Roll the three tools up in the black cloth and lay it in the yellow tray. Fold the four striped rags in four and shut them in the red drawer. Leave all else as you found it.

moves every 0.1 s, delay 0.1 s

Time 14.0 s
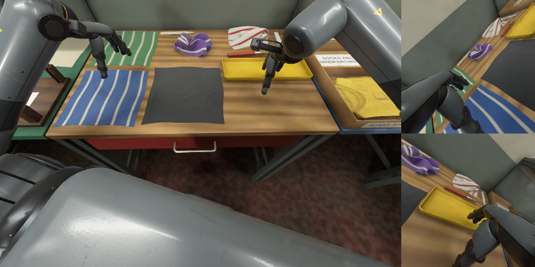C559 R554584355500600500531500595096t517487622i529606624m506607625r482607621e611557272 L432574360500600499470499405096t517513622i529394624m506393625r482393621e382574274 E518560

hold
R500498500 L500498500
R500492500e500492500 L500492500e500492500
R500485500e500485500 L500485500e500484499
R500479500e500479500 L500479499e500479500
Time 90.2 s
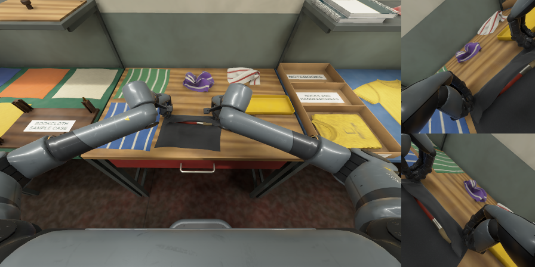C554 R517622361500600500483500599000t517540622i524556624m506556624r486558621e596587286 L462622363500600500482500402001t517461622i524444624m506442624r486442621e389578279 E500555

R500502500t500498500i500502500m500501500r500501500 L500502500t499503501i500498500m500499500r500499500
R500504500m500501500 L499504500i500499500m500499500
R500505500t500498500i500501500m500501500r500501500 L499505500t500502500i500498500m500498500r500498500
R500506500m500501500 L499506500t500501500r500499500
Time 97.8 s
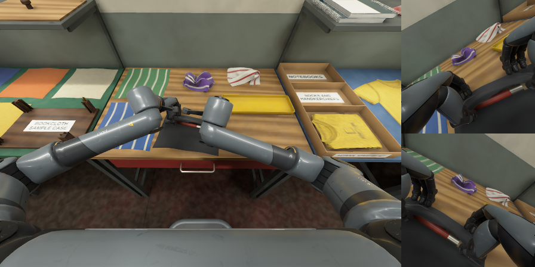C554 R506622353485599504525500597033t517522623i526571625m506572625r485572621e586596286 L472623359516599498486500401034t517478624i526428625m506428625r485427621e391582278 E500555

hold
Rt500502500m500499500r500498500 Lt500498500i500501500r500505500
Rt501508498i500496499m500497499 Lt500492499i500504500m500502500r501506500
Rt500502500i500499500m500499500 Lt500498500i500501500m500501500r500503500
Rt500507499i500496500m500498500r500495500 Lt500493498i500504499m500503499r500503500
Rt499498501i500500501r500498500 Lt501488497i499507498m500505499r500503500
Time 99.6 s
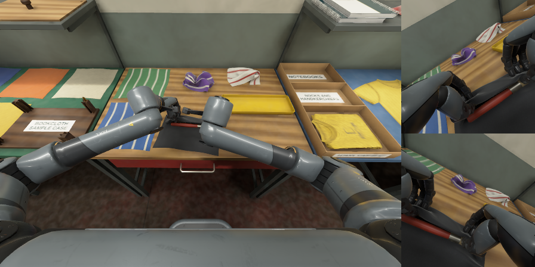C554 R506622353485599504525500597010t517536622i525562624m506564624r486562621e586596286 L472623359516599498486500401008t517463622i525439624m506438624r486441621e391582278 E500555

Rt500502500i500498500 Lt500496499
Rt500502499m500498500r500498500 Lt500501500i500501500m500500501
Rm500498500r500498500 Lt500501501
R500502500t500502500i500499500m500498500
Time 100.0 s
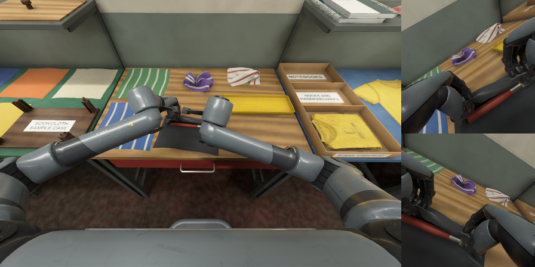C554 R506622353485599504525500597009t517536622i525560624m506563624r486559621e586596286 L472622359516599498486500401004t517461621i525441623m506440624r487443621e391582279 E500555

Rt500503500i500498500m500498500 Lr500501500
Rt500503499 Lt500499500i500501500m500501499
Rt500504499i500497499m500498500r500499500 Lm500502499
Rt500504499i500497499m500498500
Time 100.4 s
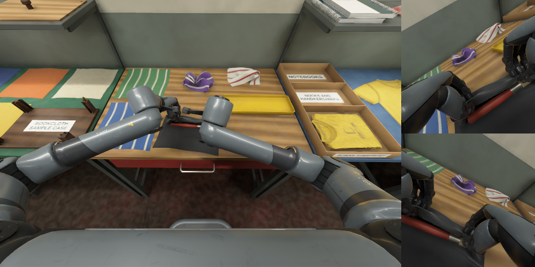C554 R506622353485599504525500597003t518540622i525559624m506560624r487557621e586596286 L472622359516599498486500401006t517462622i525441624m506439624r487444621e391582278 E500555

Rt500504499i500497499m500498500r500499500
Rt500505499i500496499m500498500r500499500 Li500502500
Rt501506498i500495499m500498500r500499500
Rt501507498m500497500r500498500 Lt500498500r500501500
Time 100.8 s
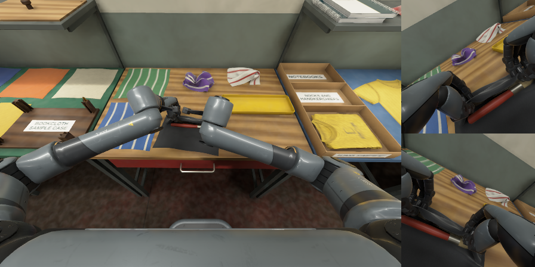C554 R506622353485599504525500597000t517542621i524557623m506558623r487556621e586596286 L472622359516599498486500401006t517462622i525441624m506440624r487444621e391582278 E500555

Rt501508497i499493498m500497499
Rt501509497i499492498m500497499r500498500
Rt501511496i499491497m500497499 Li500502499m500502500r500501500
Rt502512495m500497499 Lt500497499
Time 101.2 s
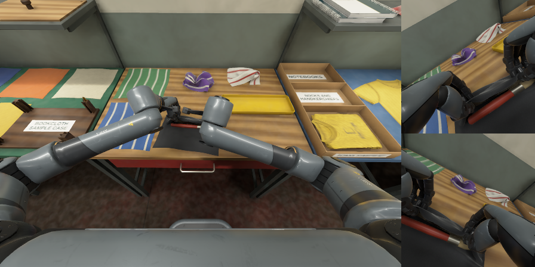C554 R506622353485599504525500597000t517543621i524557624m506556623r487554621e586596286 L472622359516599498486500401005t517462623i525441624m506440624r487445621e391582279 E500555

Ri499490496m500497499r500499500
Rt502512495 Li500502500
hold
Rm500497499
R499500500500499500500 L500500501
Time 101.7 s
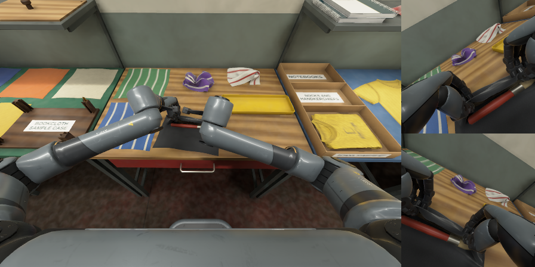C554 R506622353485599504525500597000t517543621i524557624m506555623r487553621e586596286 L472622359516599498486500401004t517462622i525441624m506440624r487445621e391582279 E500555

R499498501500498500500 L500497502500499500500
R500494504500498500500t502513495 L500493504500498500500m500502499
R501490506500497500500 L500490505i500502500r500501500
R500490508500496500500r500499500e503492506 L500490507500498500500t500498500
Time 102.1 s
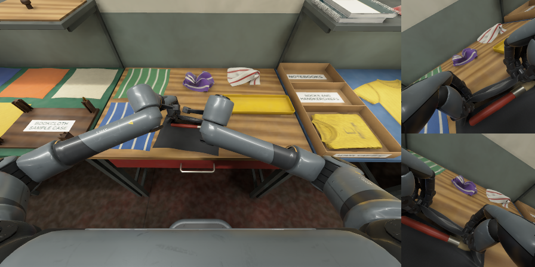C554 R506620353485599504523500597000t517543621i524557624m506555623r487553621e586596286 L472621360516599498487500401001t517460622i524443624m506442624r487445621e391582279 E500555

R500492510500496500500 L500492509500497500500t500497499i500502499m500501500
R500494512500497500500 L500494511t501496499i500503499m500502500
R500496513501497500500 L500497511501498500500t501495498r500501500e504496508
R500498513502497500500 L500497511t501494498i500504499m500502500
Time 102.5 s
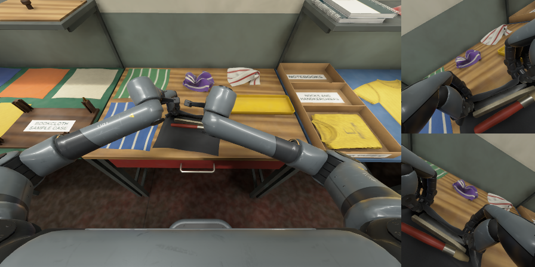C554 R506617358485599503518500598000t517543621i524557624m506555624r487552621e586593289 L472617364516599499490500400000t517459622i524443624m506443624r487446621e393581282 E500555

R500498513502497500500 L500498510502499500500t501493497i500505498m500502499
R500499513502497500500 L500498510502499500500t501492497i500506498
R500499513502497500500 L500499510502499500500t501491497m500502499
R500499513502498500500 L500499510502498500500i499507498
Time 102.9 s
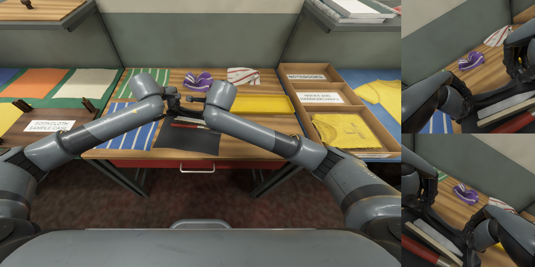C554 R506616364485599505513497599000t517543621i524557624m506555624r487552621e586591291 L472616369516599501492502400000t517458621i524443624m506445623r487447621e394580284 E500555

R500499514502498500500 L500500510502498500500t502490496i499508497
R500500514502497500500 L500500510502499500500t502489496i499509497m500503500r500501500
R500500513502497500500 L500500510502499500500t502488495i499510496m500503499
R500501513502498500500 L500500510502499500500t502487495
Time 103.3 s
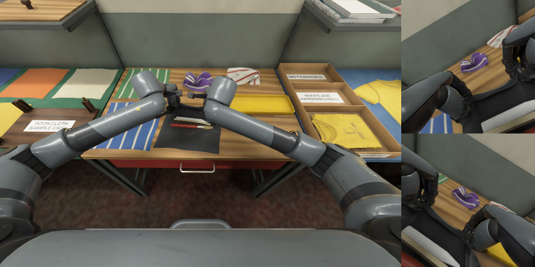C554 R506616370485599507509495599000t517543621i524557624m506555624r487552621e585590292 L472616373516599504495505400000t517457621i524443624m506445623r487447621e396581286 E500555

R500501513502498500500 L500501510502498500500m500503498
R500502513502498500500 L500502509503498500500
R501502513503498500500 L500503509503499500500
R500503513503497500500e501496503 L500504509502499499500
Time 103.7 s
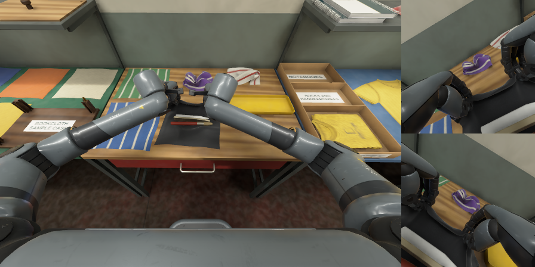C554 R506617376485599509506492600000t517543621i524557624m506555624r487552621e584589294 L472617378515598508497508400000t517457622i524443624m506445623r487448621e398582287 E500555

R500504513503497500500 L500503509503499500500
R501504512 L500504509503498500500
R500504510502499500500 L500504508
R500503508502499500500 L500503505502499500500
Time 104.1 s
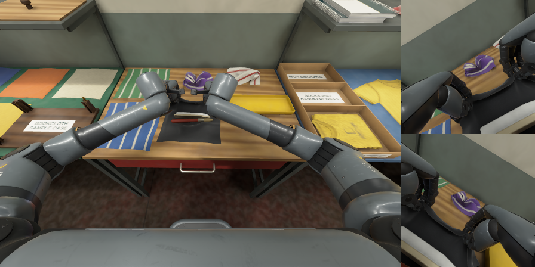C554 R506618381485598512502489599000t517543621i524557624m506555624r487552621e584588295 L472618382516598512499512401000t517457622i524443624m506445623r487448621e400583288 E500555

R500502506502499501500 L500502504
hold
hold
hold
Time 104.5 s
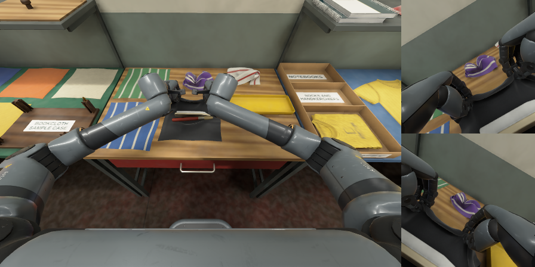C554 R506619384484598514501486599000t517543621i524557624m506555624r487552621e583588295 L472619384515598514500514401000t517457621i524443624m506445623r487448621e401584289 E500555

hold
R500501501499500499500 L500501501499500500500
R500502503 L500501503498500500500
R500502504497500499500 L500502504497500501500
R500503505496500499500 L500503505497500501500
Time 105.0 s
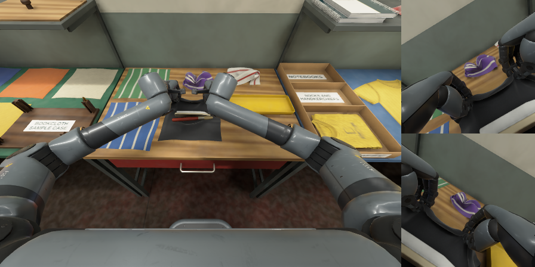C554 R506620385485598513501487599000t517543621i524557624m506555624r487552621e583587296 L472620385515598512500512401000t517457622i524443624m506445623r487448621e402584289 E500555

R499504506496500499500 L501505505496500501500
R500506505496500499500 L500506505496500501500
R500506504496500500500 L500505505496500500500
R500506504496500500500 L500505504496500500500
